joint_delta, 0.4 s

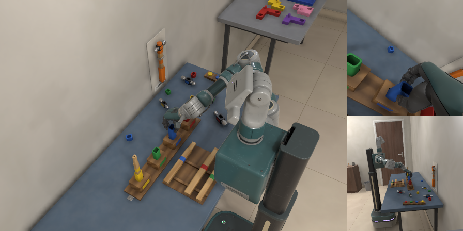R joints 80 60 -101 132 -147 72 -96, 458 -140 120, 3 0 -100, 100 1 3, 23, tips 16 28 124, 24 66 125, 6 66 125, -10 43 56, -22 42 51. Torso joints 616. Base. Camera -130 646 1304, 39 -54 -74, -83 -55 -4

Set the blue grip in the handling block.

R485497494493480492507486t501519494i499489497m500490496r500500500l501499500 B500500500
